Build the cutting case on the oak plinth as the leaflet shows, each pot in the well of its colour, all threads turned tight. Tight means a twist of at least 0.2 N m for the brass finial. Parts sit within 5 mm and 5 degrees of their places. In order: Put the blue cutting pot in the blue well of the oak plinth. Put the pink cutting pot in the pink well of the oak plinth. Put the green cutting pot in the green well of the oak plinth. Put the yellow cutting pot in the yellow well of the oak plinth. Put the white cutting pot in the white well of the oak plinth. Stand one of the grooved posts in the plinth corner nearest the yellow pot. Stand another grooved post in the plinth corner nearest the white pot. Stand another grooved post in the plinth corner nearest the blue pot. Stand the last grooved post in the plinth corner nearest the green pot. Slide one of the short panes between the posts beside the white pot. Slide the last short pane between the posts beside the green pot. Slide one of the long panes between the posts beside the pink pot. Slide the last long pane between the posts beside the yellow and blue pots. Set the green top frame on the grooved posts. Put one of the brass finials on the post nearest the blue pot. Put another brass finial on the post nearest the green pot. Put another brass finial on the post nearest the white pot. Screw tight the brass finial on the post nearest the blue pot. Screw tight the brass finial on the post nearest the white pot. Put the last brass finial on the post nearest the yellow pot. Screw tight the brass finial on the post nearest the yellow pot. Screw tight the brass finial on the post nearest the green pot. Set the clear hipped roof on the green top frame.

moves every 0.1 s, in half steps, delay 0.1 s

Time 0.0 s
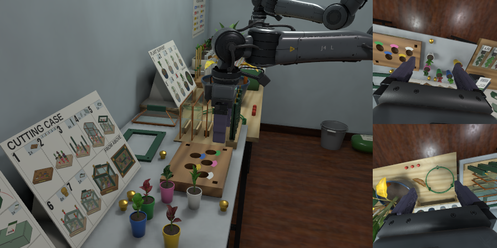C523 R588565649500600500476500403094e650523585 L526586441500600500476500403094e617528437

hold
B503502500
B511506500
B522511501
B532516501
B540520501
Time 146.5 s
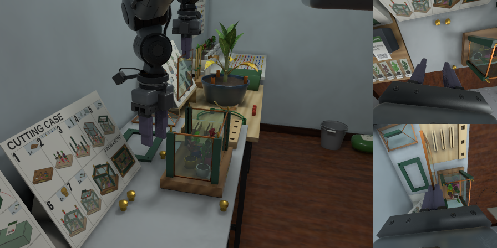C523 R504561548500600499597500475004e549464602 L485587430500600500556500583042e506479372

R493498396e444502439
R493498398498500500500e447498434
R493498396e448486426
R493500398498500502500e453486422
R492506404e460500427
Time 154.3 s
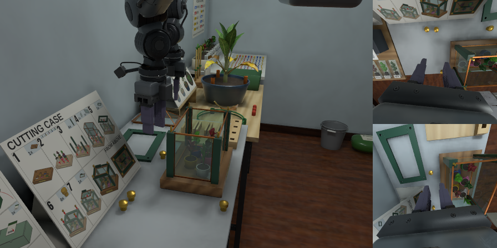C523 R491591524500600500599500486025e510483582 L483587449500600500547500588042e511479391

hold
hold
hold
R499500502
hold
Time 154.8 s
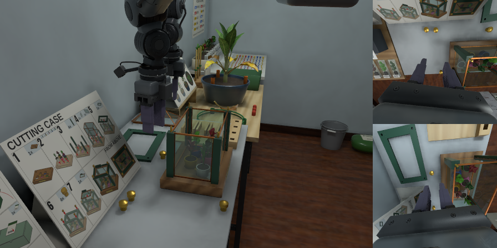C523 R490591524500600500599500487025e508483584 L483587449500600500546500589042e511479393

hold
R493500517
R486500538
R479500565
R472500582500502500500
R468500591
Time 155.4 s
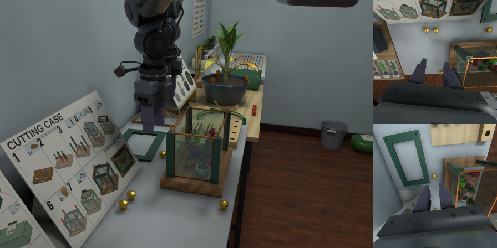C523 R488591532500600500599500487025e509482590 L483587449500600500546500589042e511479393

R468506591e517486554
R471526587
R474546574500502500528
R483572549
R491590525500502500500
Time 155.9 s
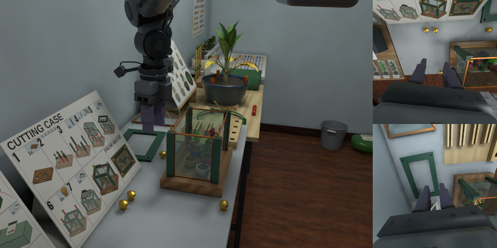C523 R479597556500600500599500485025e513482603 L483587449500600500546500589042e511479393

R498596508
R500592500e511576474
R501572498e512562478
R502548499e505534481
R498522499
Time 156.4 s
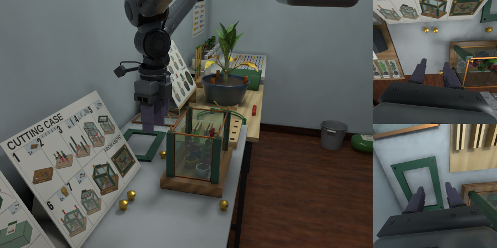C523 R478621559501600500599499484053e516500598 L483587449500600500546500589042e511479393

hold
R500500500
hold
R501502498
R498516485
R496536470
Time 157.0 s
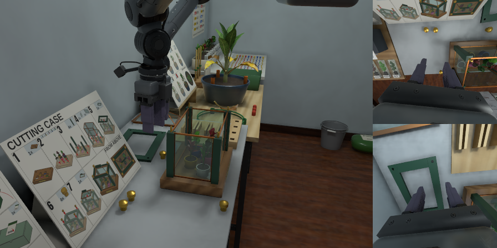C523 R478624559500600500599500484053e516502596 L483587449500600500546500589042e511479393

R494558451
R493576442
R494576447
R496564462
R498546483
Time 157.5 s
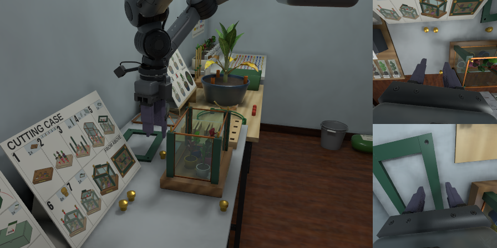C523 R476640546501600500599499484053e518516576 L483587449500600500546500589042e511479393

R499530496
R498514501
hold
hold
R500500500500502500460
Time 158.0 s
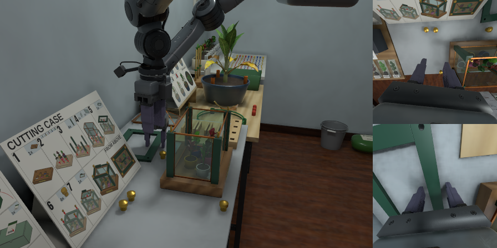C523 R476647544500600500599500484053e523523565 L483587449500600500546500589042e511479393

R500500500500502500460
R500502500500500500460
R500500500500500500460
R502500501500500500466
hold
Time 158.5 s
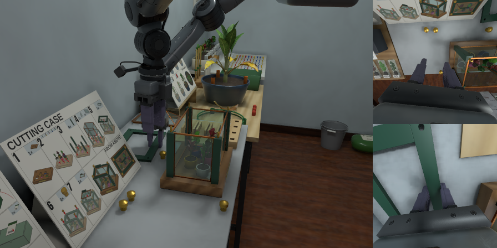C523 R476647544500600500599500484030e523523565 L483587449500600500546500589042e511479393

hold
hold
hold
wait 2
R498480499
R498454499
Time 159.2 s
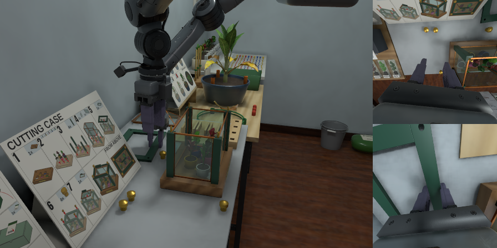C523 R476647544500600500599500484029e523523566 L483587449500600500546500589042e511479393

R496424501e460434572
R500402500
R500390500
R500390500
R500392500
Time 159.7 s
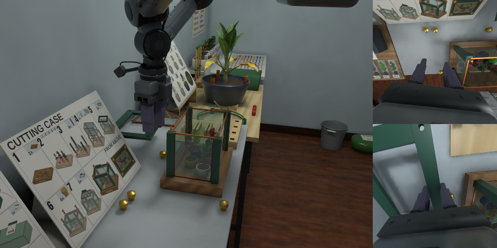C523 R476623544500600500599500484029e514506584 L483587449500600500546500589042e511479393

R501392498e487428540
R506392493e489430532
R514398485e493440525
R540424467501502498500e496458514
R563450449
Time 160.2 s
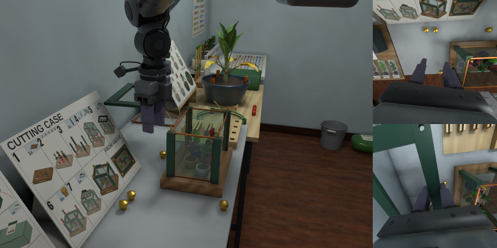C523 R479594542500600500599500483029e511488596 L483587449500600500546500589042e511479393

R578474434500502500500
R581492430500504500500
R583500429
R583500429500502500500e492516452
R581500428500504500500e492514446
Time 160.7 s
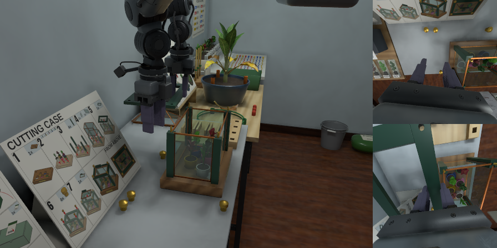C523 R501589524500600500598500480029e510488590 L483587449500600500546500589042e511479393

R583500431e494520438
R583500431500502500500e494510430
R583498431e494498420
R581500430500502500500e499502417
R577502436500504500500e507516421
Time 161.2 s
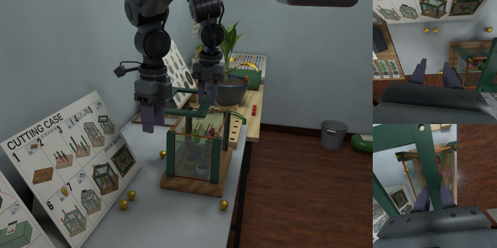C523 R523589504500600500597500478029e508491572 L483587449500600500546500589042e511479393

R556512453e509520444
R530524473
R511524490
R502518499
R499510502
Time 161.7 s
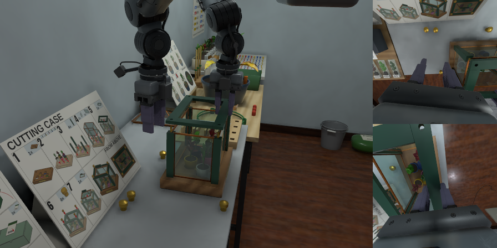C523 R534594495500600500597500476029e510496558 L483587449500600500546500589042e511479393

hold
hold
hold
R500502500
R501504498500502500500
R501508498
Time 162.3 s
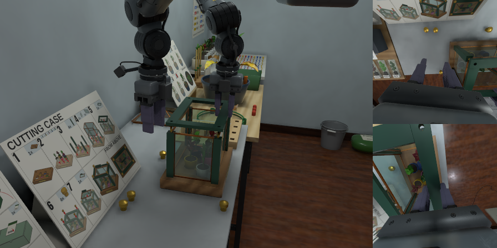C523 R534595495500600500597500476029e510497558 L483587449500600500546500589042e511479393

R500508500
R500508500
R500510500
R500510500
R500510500
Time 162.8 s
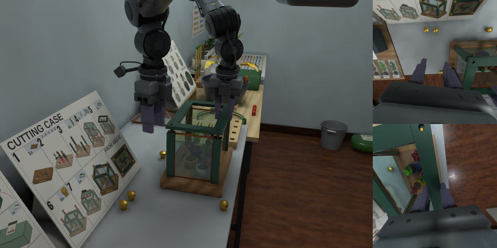C523 R534598495500600500597500475029e511499558 L483587449500600500546500589042e511479393

R498508499
R500508500
R500508500
R500508500
R500506500
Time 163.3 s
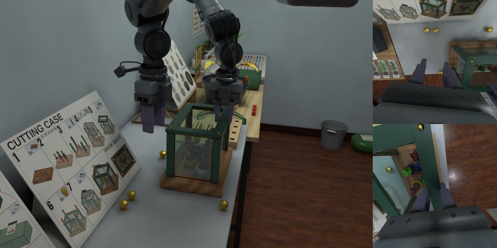C523 R534600495500600500597500475029e511500558 L483587449500600500546500589042e511479393

hold
hold
hold
R500502500500500500517 L495500517500498500500
R500498500 L492502539
R500482500 L485504564500496500500
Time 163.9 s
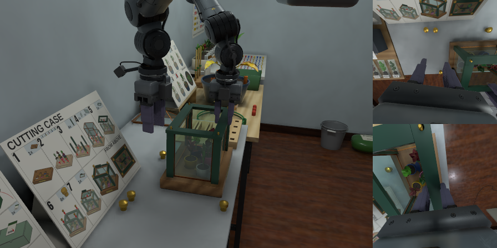C523 R534601495500600500597500475029e512500558 L482587450500600500545500589042e510479394

R499460504500498500500 L480504584500492500500
R495444519500486500500 L477504595500492500500
R492442539500470500494 L478506600500492500500
R490462561500454500500e484450554 L480510598500492500500
R487486579500442500500 L483516597500492500500
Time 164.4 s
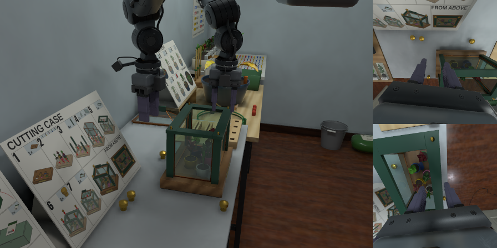C523 R533590499500600500599500487046e509493563 L477589473500600500540500592042e499483413

R485498587500434500500 L487528594500492500500
R487498588500434500500 L495542588499492502500e485530589
R488498586500434500500 L506556578499492502500
R486498585500434500500 L513566570500492500500
R486498585500434500500e513460576 L518576558502492501500
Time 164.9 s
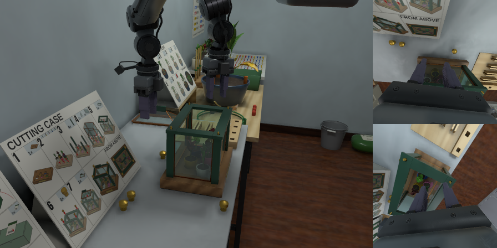C523 R530588523500600500589500546040e508483584 L475598498500600500532500595042e494491438

R485498587500434500500 L521580553501492502500
R486498585500434500500 L525584548499492502500
R488498586502434501500 L525584548500492500500
R486496585500434500500e554512608 L523582545500494500500
R484498585500434500500e568532617 L522578543499494502500
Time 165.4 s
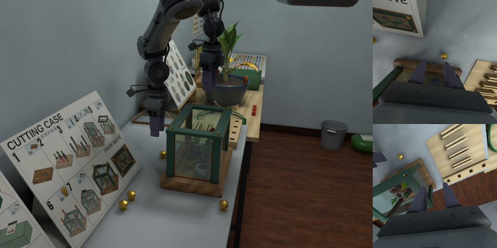C523 R526587547500600500544500590040e513473605 L481621513501600500525500597042e499508457

R488500590502434501500e567514599 L519560536501494502500
R488498586500434500500e570502587 L512540524502496501500
R484498585500434500500e571496577 L502518509
R486498583500438500500e570498564
R489498563500450500500e559506549 L501500498
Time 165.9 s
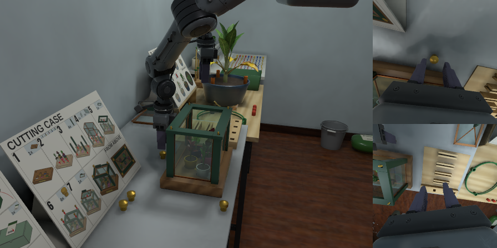C523 R522586571500600500483500598040e533477632 L485635522500600500521500598042e507517469

R493500542500466500500
R496500522500482500500
L498500499
hold
hold
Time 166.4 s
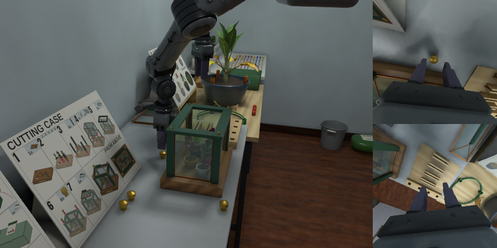C523 R520586581500600499456501590040e542477640 L485635521500600500521500598042e507518469

hold
hold
L499512498
L497524497
L499534498
L500538500
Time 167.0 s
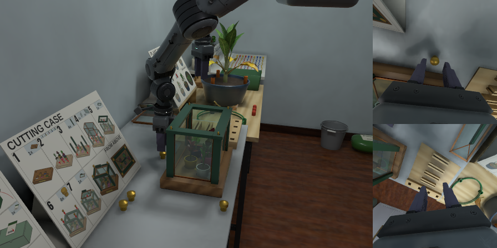C523 R520586581500600500456501590040e542477640 L485638521500600500521500598042e509519471

L500536500
L499526502
L498512499
L500504500
hold
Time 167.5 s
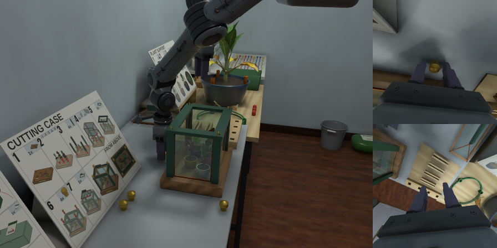C523 R520586581500600500456501590040e542477640 L485646521500600500521500598042e515524477

L500500500500500500460
L500500500500500500460
L498500499499500502460
L500500500500500500460
hold
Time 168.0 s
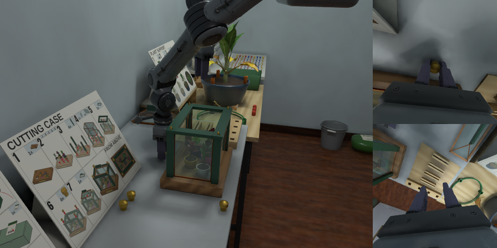C523 R520586581500600500456501590040e542477640 L484646521500600500521500598025e515524477

hold
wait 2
L500482500
L500462500
L496436499
L500414500
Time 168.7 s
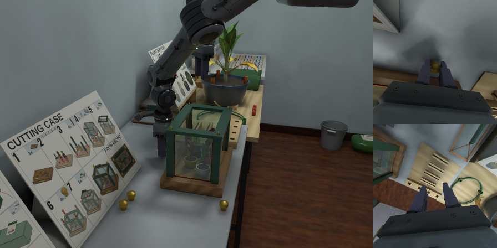C523 R520586581500600500456501590040e542477640 L485642521500600500521500598025e511522473

L500402500
L502402501e458438464
L507404504e466442472
L517406507498500499500
L528410512498502499500
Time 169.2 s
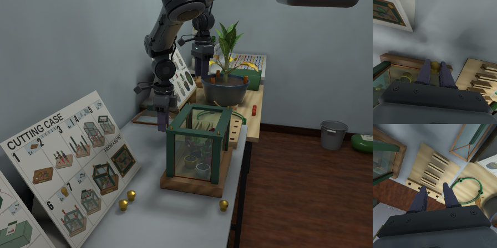C523 R520586581500600500456501590040e542477640 L485616521500600501521499598025e499506461

L537412518498506499500
L546418523499516498500
L553424526501524498500e488450515
L562436531500536500500e490442530
L567450530498544499500e496454538
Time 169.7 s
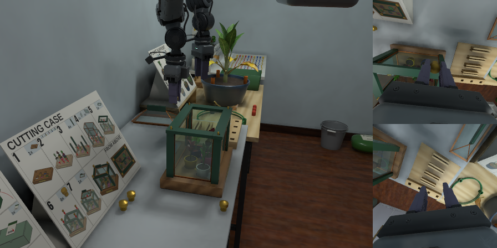C523 R520586581500600500456501590040e542477640 L496592526500600500532500595025e494494459

L552476522499536498500
L527498514501522498500
L511504505
L503502503500502500500
hold
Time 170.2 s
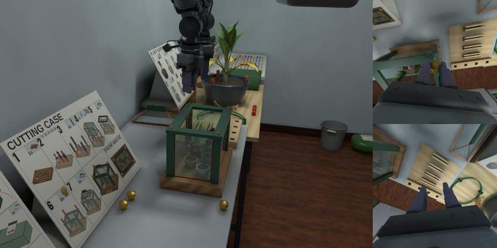C523 R520586581500600500456501590040e542477640 L507586532500600500556500583025e494488466

hold
L501512498
L500524500
L500528500
L498528499
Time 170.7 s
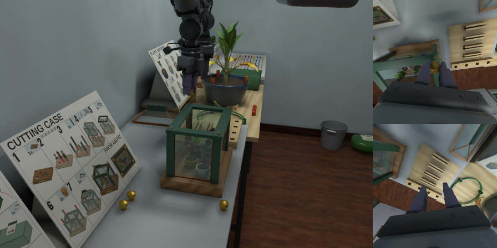C523 R520586581500600500456501590040e542477640 L507590532500600500556500583025e495491467

L500526500
L500522500
L500516500
L500512500
hold
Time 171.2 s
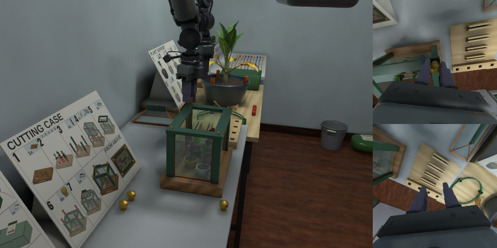C523 R520586581500600500456501590040e542477640 L507595532500600500556500583025e496494467

hold
L500502500500500500517
hold
hold
hold
hold
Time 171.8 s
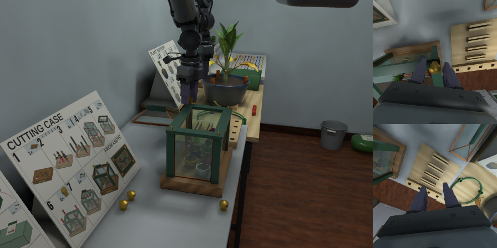C523 R520586581500600500456501590040e542477640 L507596532500600500556500583042e496494467

hold
L500496500
L500480500
L501460496
L506450477500494500500
L513450452500488500500e484466450
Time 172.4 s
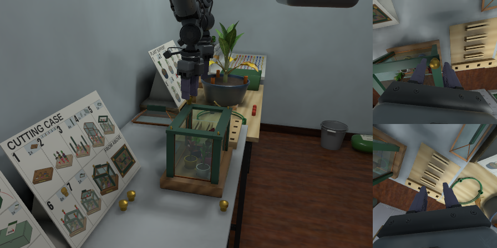C523 R520586581500600500456501590040e542477640 L508590531500600500555500583042e495491466

L520472425500486500500e484458442
L526496403498486499500e488474427
L532506397499486498500e495496412
L532508397501486498500e501500409
L530508396500486500500
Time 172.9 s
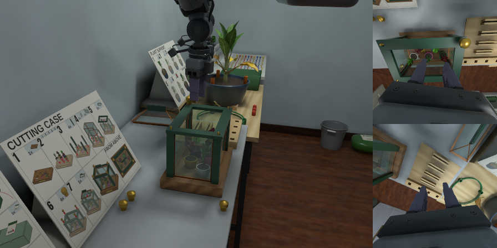C523 R520586581500600500456501590040e542477640 L514586507500600500544500590042e492485448

L529506398500486500500
L531506399500486500500e524512401
L531508399498486499500e532516397
L531508399498486499500e539508392
L530506396500486500500e550494389
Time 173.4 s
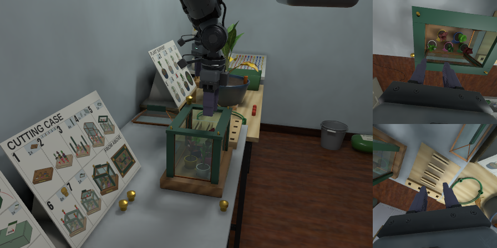C523 R520586581500600499456501590040e542477640 L523588478500600500531500595042e497486420

L529506398500486500500
L529510400500486500500e583502383
L527524406500484500500e603518385
L526544416500484500500e604524405
L517572444500484500500
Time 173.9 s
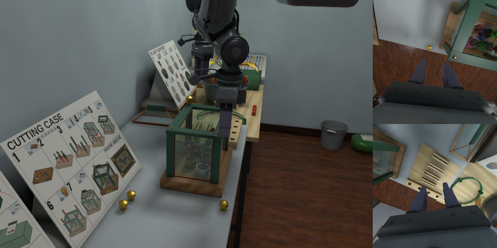C523 R520586581500600499456501590040e542477640 L531592451500600500516500599042e518487388

L507596475500484500500
L500606494500486500500
L501606498500486500500
L500604500500486500500
L499600502500486500500e505562528
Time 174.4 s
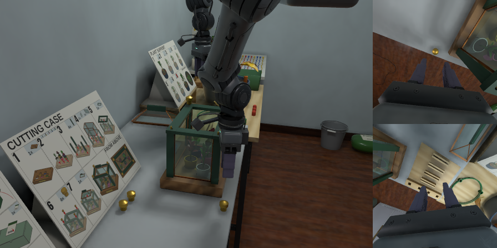C523 R520586581500600500456501590040e542477640 L532620445500600499502501600042e525500385

L499578502502488501500
L502552501501492502500
L498526499
hold
hold
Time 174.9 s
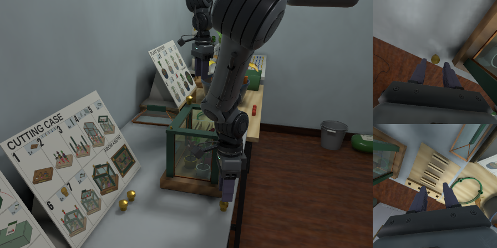C523 R520586581500600500456501590040e542477639 L532635445500600500495500600042e526511391

hold
L498512501
L498524501
L499534502501500498500
L500538500
L498532501
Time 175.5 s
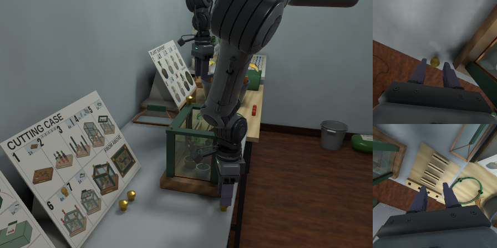C523 R520586581500600500456501590040e542477640 L532640445500600500495500600042e526514393

L500524500
L500514500
L500504500
hold
L500500500500500500460
L500500500500500500460
